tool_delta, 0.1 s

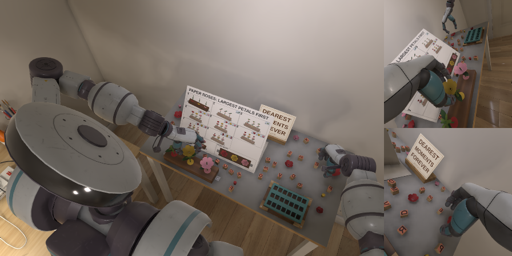R 496 1110 536, -1 100 -1, 15 1 99, 61, tips 21 18 154, 34 99 155, 9 99 154. L -96 1052 608, 2 100 1, -98 2 -19, 50, tips 22 -23 154, 34 -94 155, 9 -94 155. Base. Camera 1200, -6 82 57, 100 8 0

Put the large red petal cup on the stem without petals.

R456515518500499505501t500500500i500500500m500500500 L500500500500500500499t500499500i500500500m500501500 B500500500
